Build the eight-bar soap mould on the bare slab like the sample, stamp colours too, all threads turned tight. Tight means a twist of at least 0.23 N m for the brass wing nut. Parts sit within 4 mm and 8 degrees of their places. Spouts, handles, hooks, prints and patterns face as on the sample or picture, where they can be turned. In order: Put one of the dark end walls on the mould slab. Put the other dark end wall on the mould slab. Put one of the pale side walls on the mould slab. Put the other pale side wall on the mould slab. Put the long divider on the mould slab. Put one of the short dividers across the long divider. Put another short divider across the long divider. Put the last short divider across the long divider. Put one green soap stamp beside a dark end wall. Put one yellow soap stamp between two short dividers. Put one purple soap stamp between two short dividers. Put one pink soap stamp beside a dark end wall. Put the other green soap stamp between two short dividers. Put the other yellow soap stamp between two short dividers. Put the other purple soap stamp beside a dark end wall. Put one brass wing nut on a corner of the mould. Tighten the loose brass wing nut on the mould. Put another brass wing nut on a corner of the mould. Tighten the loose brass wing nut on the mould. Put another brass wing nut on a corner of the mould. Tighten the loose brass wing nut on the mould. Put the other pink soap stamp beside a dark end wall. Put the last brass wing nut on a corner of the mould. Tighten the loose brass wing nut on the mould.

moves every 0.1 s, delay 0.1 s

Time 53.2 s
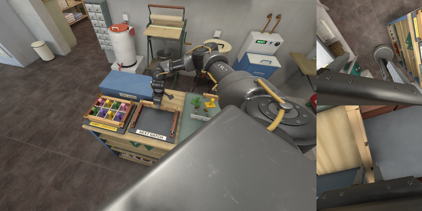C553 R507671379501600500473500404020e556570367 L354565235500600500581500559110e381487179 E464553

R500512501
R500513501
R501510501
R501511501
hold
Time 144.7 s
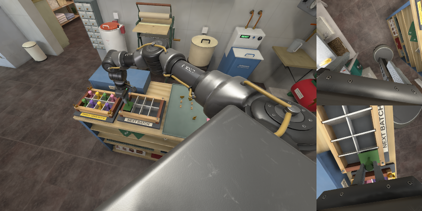C553 R453653377500600500478500403024e505561355 L354565235500600500581500559110e381487179 E464553

R499505499
R500507500
R501507501
R501508501
R500507500
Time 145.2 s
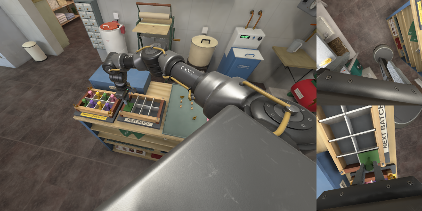C553 R453656377500600500478500403024e504564354 L354565235500600500581500559110e381487179 E464553

hold
hold
hold
hold
R501505500
R501510500
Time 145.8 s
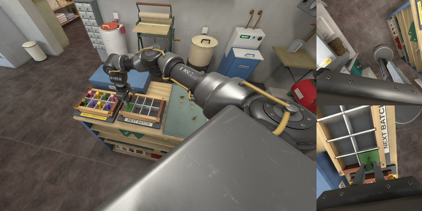C553 R453657377500600500478500403024e504564354 L354565236500600500581500559110e381487179 E464553

R500514500
R499513501
R500513500
R500512500
R500510500
